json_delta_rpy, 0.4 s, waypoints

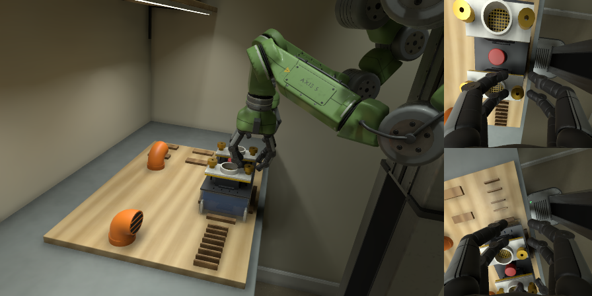R 301 -125 176, -3 -10 -99, -98 22 1, 33, tips 18 -24 147, 18 24 147, -18 25 147, -18 -25 147. L 308 44 159, 1 -14 -99, -100 -9 0, 32, tips 18 24 147, 18 -24 147, -18 -24 147, -18 24 147. Base. Camera 277 735 473, 14 -91 -39, -98 -19 10

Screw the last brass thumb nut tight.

{"right": {"position": {"x": 0.2, "y": 0.1, "z": 0.0}, "thumb": {"thumb_x": 0.0, "thumb_y": -0.3, "thumb_z": 0.0}, "index": {"index_x": 0.0, "index_y": 0.7, "index_z": 0.1}, "middle": {"middle_x": 0.0, "middle_y": -0.4, "middle_z": -0.1}, "ring": {"ring_x": 0.0, "ring_y": -0.1, "ring_z": -0.1}}, "left": {"position": {"x": 1.5, "y": 0.0, "z": -0.4}, "grip": 0.12, "thumb": {"thumb_x": 0.0, "thumb_y": -9.0, "thumb_z": -0.5}, "index": {"index_x": 0.0, "index_y": 8.7, "index_z": -0.5}, "middle": {"middle_x": 0.0, "middle_y": 8.8, "middle_z": -0.4}, "ring": {"ring_x": 0.0, "ring_y": -8.7, "ring_z": -0.5}}, "base": {"forward": 0.1, "left": 0.0, "turn_left": 0.0}}
